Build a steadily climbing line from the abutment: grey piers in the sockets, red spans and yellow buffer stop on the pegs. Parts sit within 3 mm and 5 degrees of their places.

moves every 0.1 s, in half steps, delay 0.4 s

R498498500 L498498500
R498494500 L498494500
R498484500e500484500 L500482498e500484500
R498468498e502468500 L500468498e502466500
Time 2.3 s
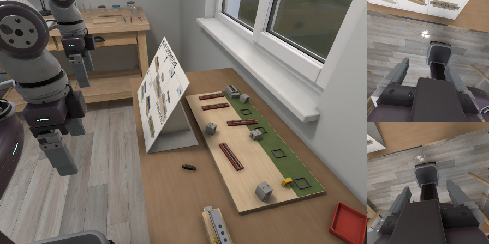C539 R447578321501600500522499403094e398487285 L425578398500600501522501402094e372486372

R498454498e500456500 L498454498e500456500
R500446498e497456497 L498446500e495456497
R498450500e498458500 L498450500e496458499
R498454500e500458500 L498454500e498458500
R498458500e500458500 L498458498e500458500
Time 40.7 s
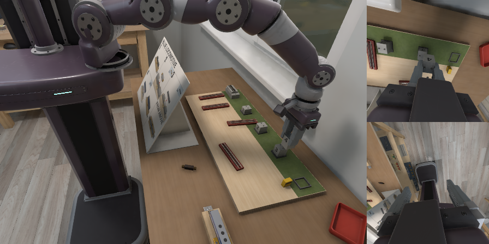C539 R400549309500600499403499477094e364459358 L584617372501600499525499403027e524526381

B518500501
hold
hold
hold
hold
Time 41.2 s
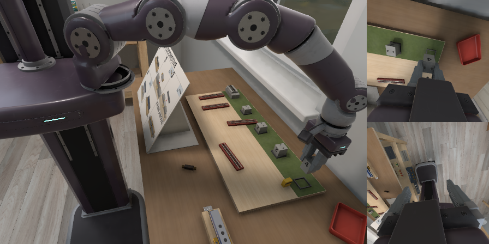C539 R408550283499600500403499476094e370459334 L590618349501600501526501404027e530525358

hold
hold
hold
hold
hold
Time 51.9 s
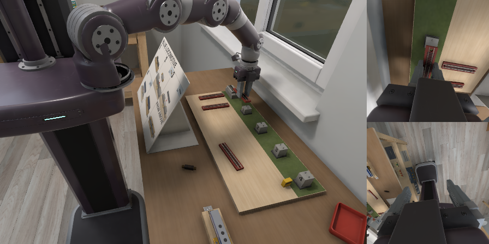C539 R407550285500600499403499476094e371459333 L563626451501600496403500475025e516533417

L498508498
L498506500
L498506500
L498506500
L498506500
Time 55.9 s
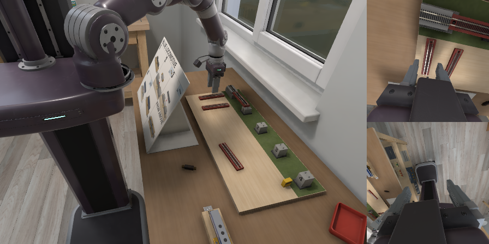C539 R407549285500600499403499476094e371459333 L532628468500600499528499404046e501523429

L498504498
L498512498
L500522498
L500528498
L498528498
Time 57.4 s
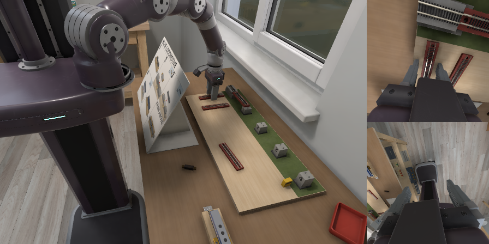C539 R407549285500600499403499476094e371459333 L532638468500600500528500404046e502531430

hold
hold
L503484497500496500500
L508468490500490500500
L523450472500474500500
L535442454500458500500
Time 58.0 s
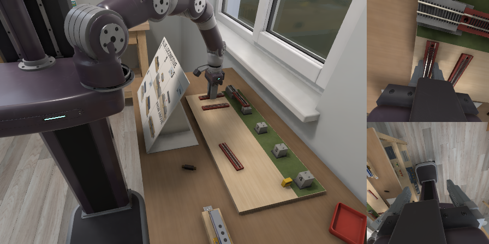C539 R407549285500600499403499476094e371459333 L532638468500600500528500404025e502531430

L543444444500448502500
L548454439498442502500
L551472438498440500500
L551488438498440500500
L551496438498440500500
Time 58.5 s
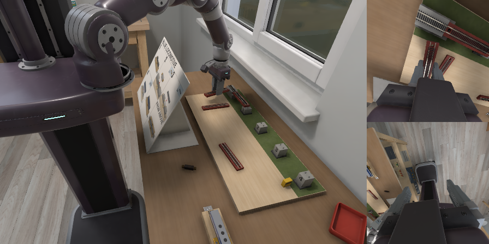C539 R407549285500600499403499476094e371459333 L538628461500600501549501413025e504522426

L551496438498440500500
L551496438498440500500
L551498438497440497500
L551500438497440497500
L550500440496442499500
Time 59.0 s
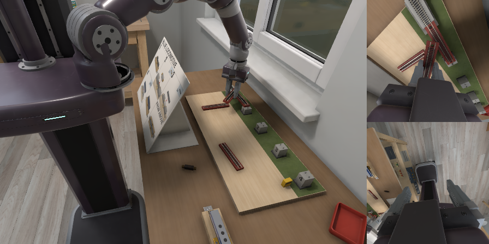C539 R407550285500600499403499476094e371459333 L551623445500600500587500452025e512517416

L548502443496446499500
L540506450496452499500
L526508465498466500500
L512506482498484500500
hold
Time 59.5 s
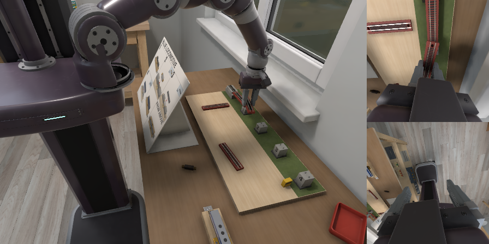C539 R407550285500600499403499476094e371459333 L567623428501600498600499509025e520521405

L498498500500498498500
hold
hold
L498502500
L498508498
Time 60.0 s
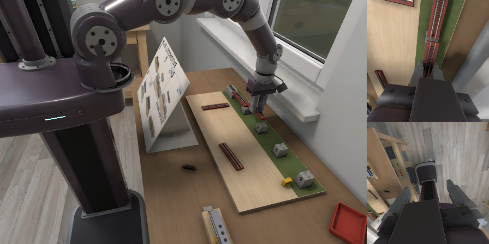C539 R407550285500600499403499476094e371459333 L571625423502600497597499525025e522523402

L498512500
L498510500
L498508500
L498508500
L498508500
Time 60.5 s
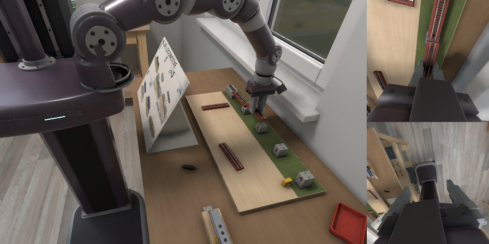C539 R407550285500600499403499476094e371459333 L571626423502600497597499525025e522524402

L498508500
L498506500
L498504500
hold
L498500500
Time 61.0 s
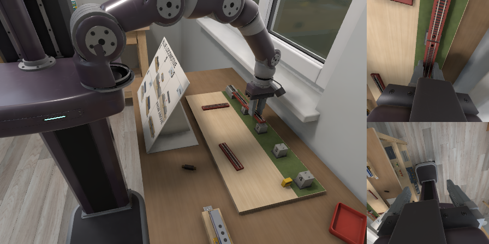C539 R407550285500600499403499476094e371459333 L571629423502600497597499525025e523526403

hold
hold
L498498500500500500513
hold
hold
hold
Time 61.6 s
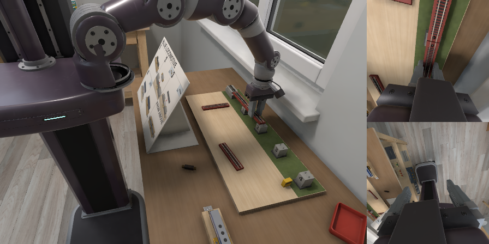C539 R407550285500600499403499476094e371459333 L571630423502600497597499525025e523528403

L498498498
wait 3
L496486501500502500500
L491476504500508500500
L479466514502526500500
L465466521502542500500
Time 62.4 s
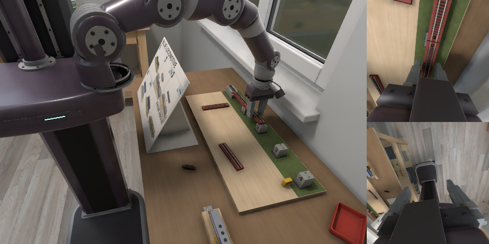C539 R407550285500600499403499476094e371459333 L571631423502600497597499525038e523528403

L455476529502554498500
L450488532504560501508
L448496531504562501500
L449498534504562501500
L448500531503562503500
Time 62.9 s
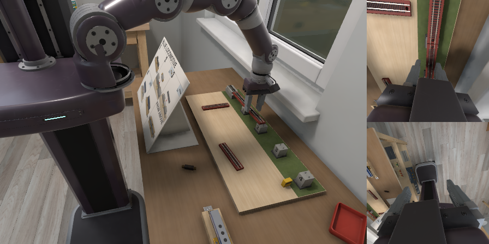C539 R407550285499600499403499476094e371459333 L566624427502600498600498503038e519519405

L450498532502562502500
L450498532500560500500
L448498531500560500500
Re500500502 L448498531502562500500e482486527
L450502530502562500500
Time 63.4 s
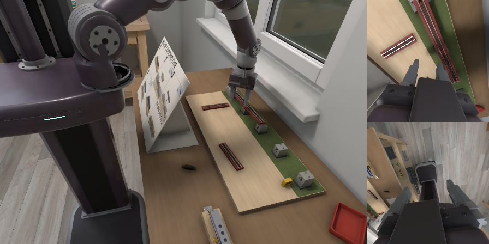C539 R407550285499600499403499476094e371459333 L554624435500600500588499453046e515515409

L453512526500558500500
L459518526500550500500
L472518516502534500500
L486512507502516500500
L494506501
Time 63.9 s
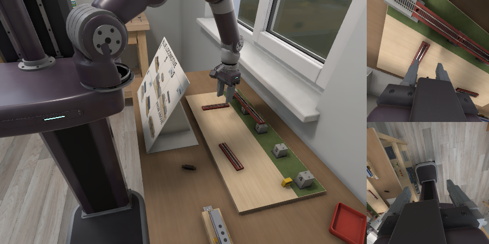C539 R407550285500600499403499476094e371459333 L539625444500600500544500410046e508512418

L498500500500502500500
L498498498
hold
hold
L498506500
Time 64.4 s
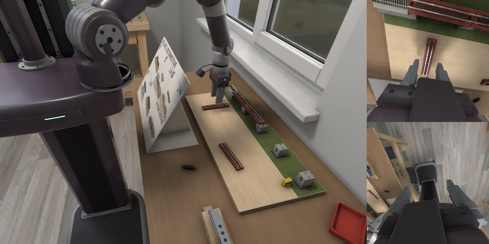C539 R407550285500600499403499476094e371459333 L534628447500600500524500403046e506514420

L500514500
L500522498
L498526498
L498528498
L498524500
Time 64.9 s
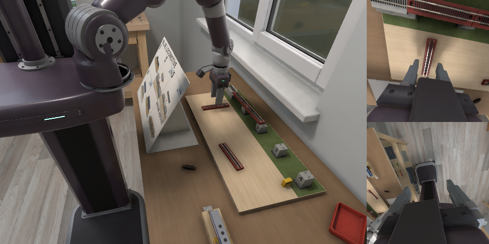C539 R407550285500600499403499476094e371459333 L534629447500600500524500403046e506515420

L498518498
L498510500
L498504498
L498502500
hold
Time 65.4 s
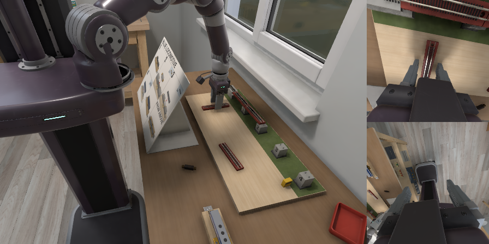C539 R407550285500600499403499476094e371459333 L535637447500600500524500403046e508521421

hold
L498496498500500500469
hold
hold
hold
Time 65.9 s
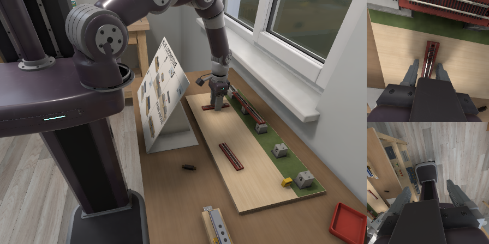C539 R407550285500600499403499476094e371459333 L535638447500600500524500403046e508522422

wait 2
L503484495500504500500
L509468486500510500500
L526450467500526500500
L540440448500542500500
L552440434500554500500
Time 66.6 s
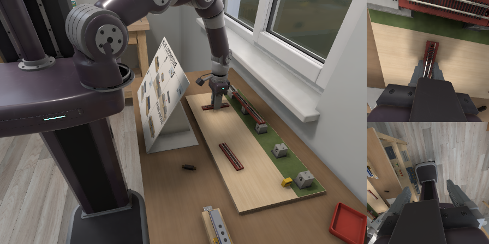C539 R407550285500600499403499476094e371459333 L535637447500600500523500403025e508521421

L555450426500558500500
L560468425500560500500
L560484425498562500500
L557494427498562500500
L557498427498560498500
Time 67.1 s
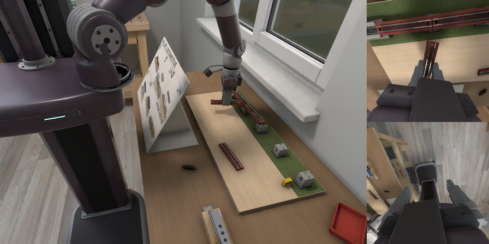C539 R407550285499600499403499476094e371459333 L546623434500600501484501401025e512510410

L558498425497560497500
L558498425496560499500
L557498427495560497500
L557500427495560497500
L553504430495558497500
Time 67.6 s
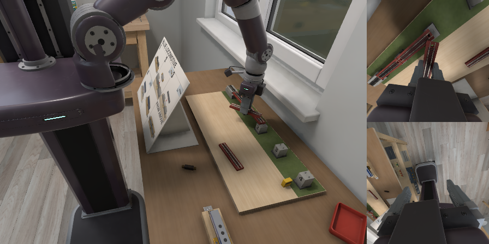C539 R407550285500600499403499476094e371459333 L560622416500600500438500421025e519511399

L547508439497550497500
L530508459499532496500
L515506479498516498500
L504502493498506498500
hold
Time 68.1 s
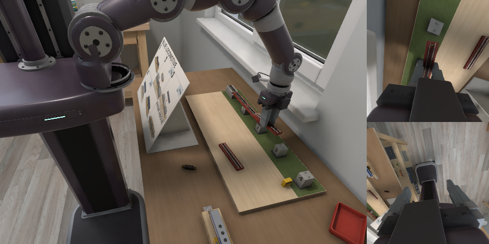C539 R407550285500600499403499476094e371459333 L575622397499600496407498465025e526517388

hold
L498498502
hold
hold
L498498502
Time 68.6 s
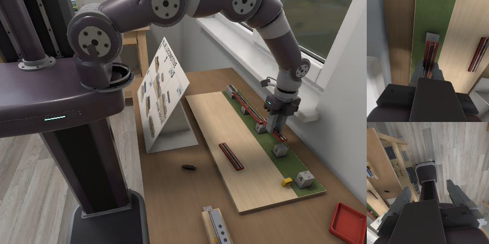C539 R407550285500600499403499476094e371459333 L579624393501600496403500476025e528521385

hold
L498498502
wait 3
L498502500
L498508500
L498510500
L498510500
L498510500
L498510500
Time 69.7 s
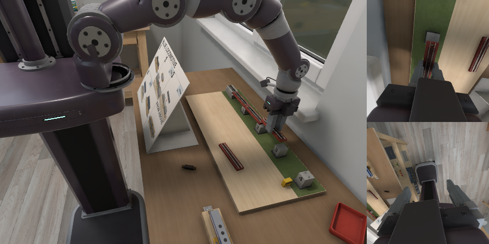C539 R407550285500600499403499476094e371459333 L579625393500600496403499475025e528522385

L498508500
L498506500
L498506502
L498504502
L498502500
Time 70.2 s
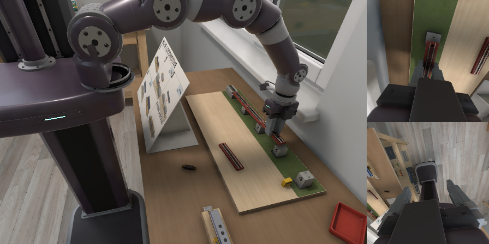C539 R407550285500600499403499476094e371459333 L579628393500600496403499475025e528524385

hold
hold
hold
hold
L498500500500500500513
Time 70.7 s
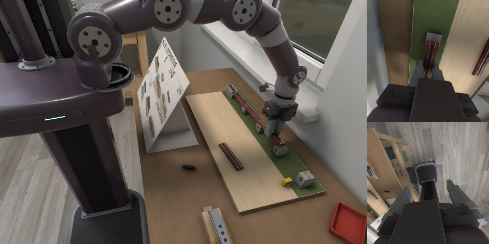C539 R407550285500600499403499476094e371459333 L579629394501600496403500475025e528526385

hold
hold
L498496500500500500500
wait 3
L498488500
L494478499
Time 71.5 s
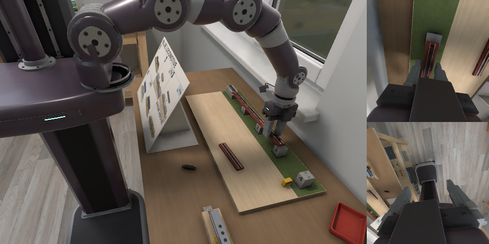C539 R407550285500600499403499476094e371459333 L579629393500600496403499475038e528526385

L479472491500498500500
L457472480502496500500
L430480466506494501500
L406492454506492501508
L396498450504490501500
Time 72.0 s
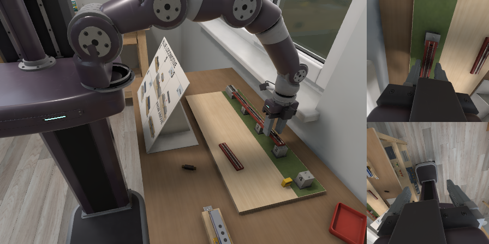C539 R407550285499600499403499476094e371459333 L578627393500600496403499475038e528524385

L392500449502490500500
L398510451502490502500
L409520457502492502500
L439520472500494502500
L467514484
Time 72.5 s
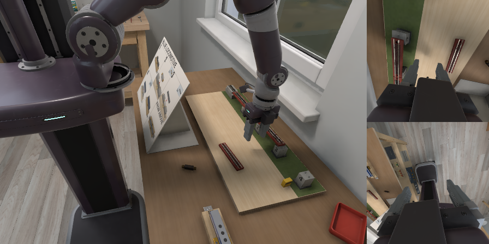C539 R407550285499600499403499476094e371459333 L557624382501600500405501469046e523508379

L487506495
L494502499
hold
hold
L498504500
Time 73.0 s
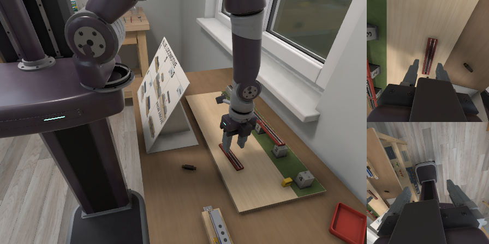C539 R407550285499600499403499476094e371459333 L541629374500600500407500464046e519505373

L500514500
L500524500
L500528502
L498528502
L498524500
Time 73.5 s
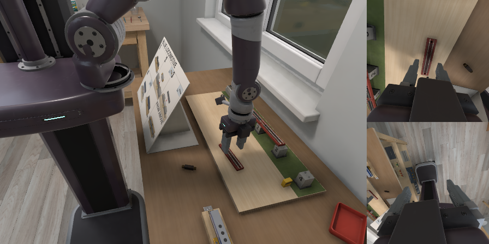C539 R407550285500600499403499476094e371459333 L540630374500600500407500464046e520507373

L498516500
L498510500
L498504500
L498502500
L498500502
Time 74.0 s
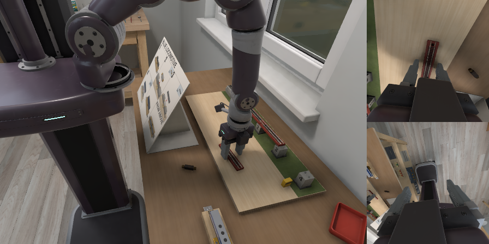C539 R407550285500600499403499476094e371459333 L541637374500600500407500464046e522513373

L498498502500500500469
hold
L498498500
hold
hold
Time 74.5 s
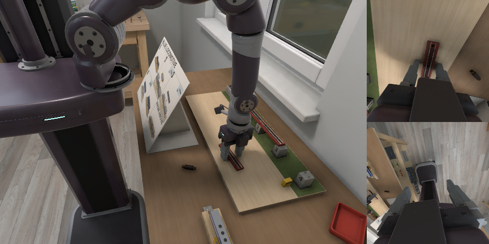C539 R407550285500600499403499476094e371459333 L541638374500600500407500464028e523514373

hold
L504484499
L517466496500502500500
L548448488500504500500
L578438483500506500500
L597436477500508500500
L604446476498508500500
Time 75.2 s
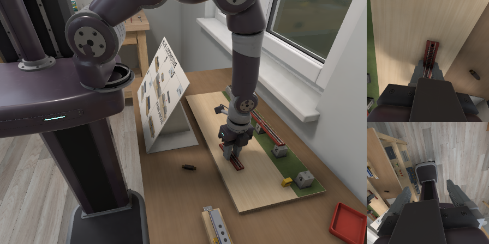C539 R407550285500600499403499476094e371459333 L541637374500600500407500464025e523513373

L608464475496508499500
L604484474495508497500
L598500475495508497500
L589508479495508497500
L558508486
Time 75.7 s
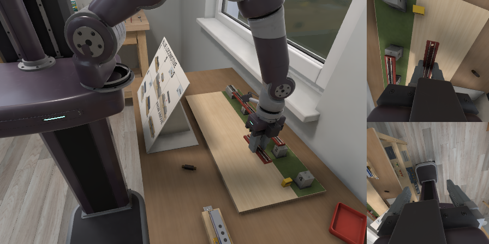C539 R407550285500600499403499476094e371459333 L564622369499600500405499470025e525510369

L528506494
L507502497
L500498500498500498500
hold
hold
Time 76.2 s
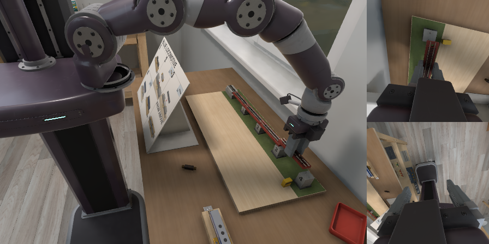C539 R408550285500600499403499476094e370459333 L586622364500600497403499475025e530525367

L498504502
L498510500
L498512500
L498510500
L500508502
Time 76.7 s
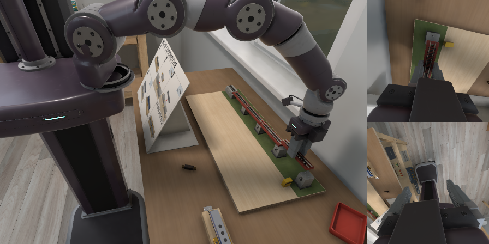C539 R407550285500600499403499476094e371459333 L587622364501600496403500475025e530525367

L498508502
L498508502
L498506500
L498504500
L498504502
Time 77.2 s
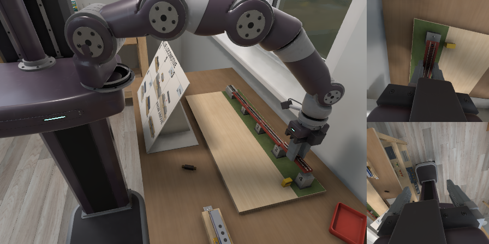C539 R407550285500600499403499476094e371459333 L587626364501600496403500475025e531528367

L498502502
L498500502
hold
hold
L498500500500502500513
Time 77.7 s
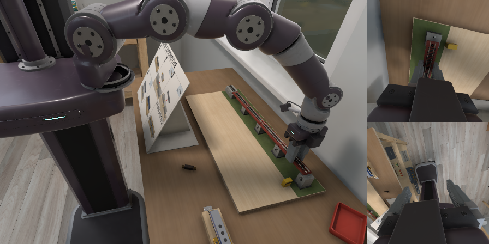C539 R407550285500600499403499476094e371459333 L587628364501600496403500475025e531530367

hold
hold
hold
hold
hold
L498488502
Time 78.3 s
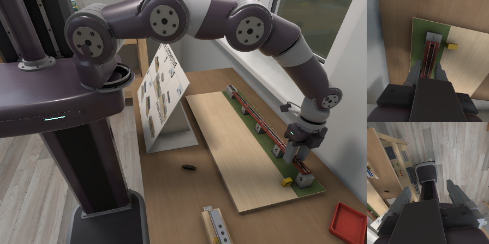C539 R408550285499600499403499476094e371459333 L587628363501600496403500476038e531530367

L496478499
L489472487502496500500
L479472473504494501500
L464482449506490501500
L454496432506488501494
L460510440504490501500
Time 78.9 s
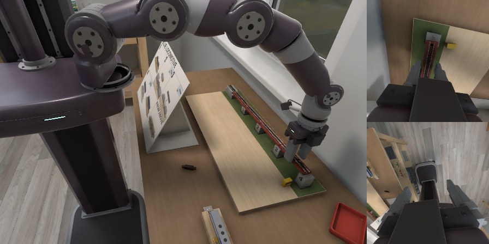C539 R407550285499600499403499476094e371459333 L586625362501600497403500475038e530527366

L472518459500494502500
L485518482
L495512497500498500500
hold
hold
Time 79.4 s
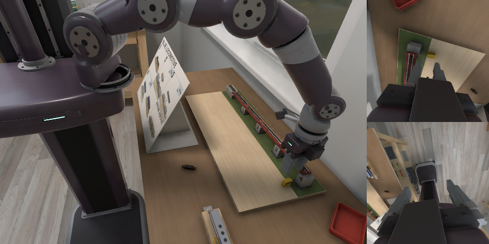C539 R407550285499600500403499476094e371459333 L578625349500600501406501467032e528521358

hold
hold
L500504502
L500512502
L498518500
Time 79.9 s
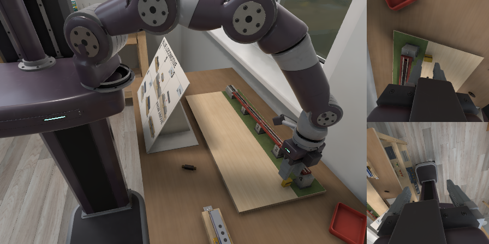C539 R407550285500600499403499476094e371459333 L577627348500600500406500466032e528522356

L498522500
L498522502
L498518502
L498514502
L498508500
